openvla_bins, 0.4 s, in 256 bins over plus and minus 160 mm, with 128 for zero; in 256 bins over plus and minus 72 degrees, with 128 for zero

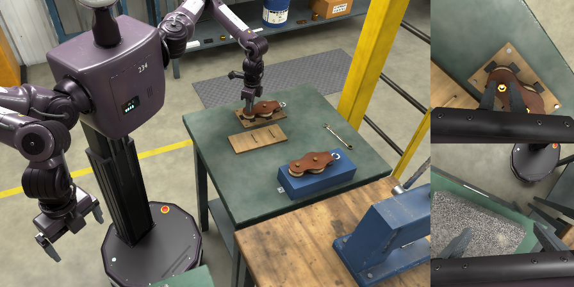R -314 213 817, 0 69 72, 61 -57 55, 110. L 148 -156 1530, 1 69 72, 43 -65 62, 22. Base. Camera 1058, 0 -69 -72

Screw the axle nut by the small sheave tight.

128 128 128 128 128 128 255 128 128 128 128 82 80 0 128 128 128
